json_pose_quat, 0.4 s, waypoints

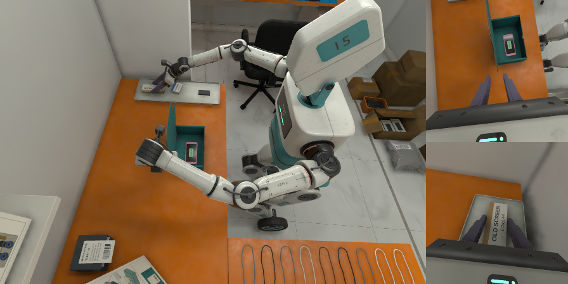R 765 -420 780, 72 -1 -70, -1 -100 0, 63. L 609 191 978, 0 -33 -94, -100 0 0, 36. Base. Camera 461 603 1793, -4 -54 -84, -100 -1 5
{"right": {"position": [0.765, -0.420, 0.780], "rotation": [0.003, 0.921, -0.005, 0.390], "gripper": 0.063}, "left": {"position": [0.609, 0.191, 0.978], "rotation": [0.119, 0.698, -0.696, 0.119], "gripper": 0.036}, "base": [0.000, 0.000, 0.000]}

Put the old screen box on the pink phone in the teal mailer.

{"right": {"position": [0.765, -0.420, 0.781], "rotation": [0.002, 0.920, -0.002, 0.391], "gripper": 0.057}, "base": [0.000, 0.000, -0.001]}
